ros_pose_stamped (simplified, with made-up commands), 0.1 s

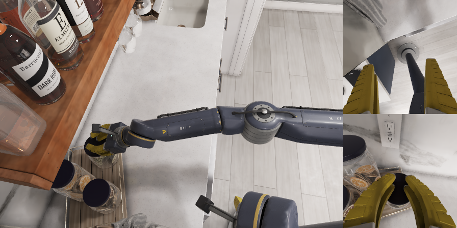R 916 206 176, 77 36 -52, 43 -90 0, 23. L 389 216 296, 0 0 -100, 15 -99 0, 110. Camera 482 297 894, 31 -40 -86, -84 -54 -5
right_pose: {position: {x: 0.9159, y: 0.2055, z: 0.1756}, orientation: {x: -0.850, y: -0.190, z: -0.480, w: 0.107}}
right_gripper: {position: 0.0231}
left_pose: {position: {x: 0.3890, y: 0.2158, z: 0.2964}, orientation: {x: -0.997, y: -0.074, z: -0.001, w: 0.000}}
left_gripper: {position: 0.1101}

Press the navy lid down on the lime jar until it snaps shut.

right_pose: {position: {x: 0.9158, y: 0.2058, z: 0.1746}, orientation: {x: -0.852, y: -0.190, z: -0.476, w: 0.107}}
right_gripper: {position: 0.0223}
left_pose: {position: {x: 0.3907, y: 0.2163, z: 0.2957}, orientation: {x: -0.997, y: -0.074, z: 0.000, w: 0.000}}
